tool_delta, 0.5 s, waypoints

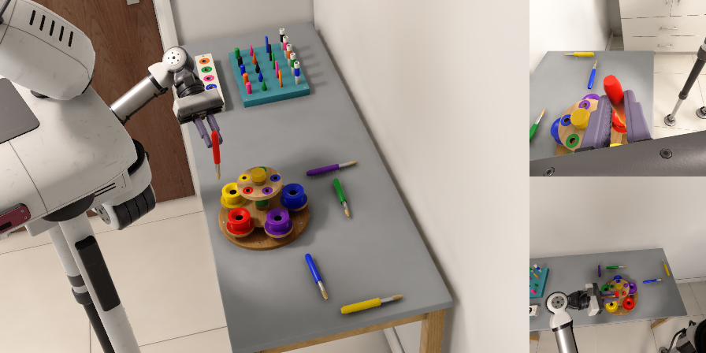R -225 1074 1329, 36 49 -79, -89 -7 -45, 16. Base. Camera 1334, -6 67 74, 100 10 0

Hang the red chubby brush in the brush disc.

R516448551500500498493 B500500500
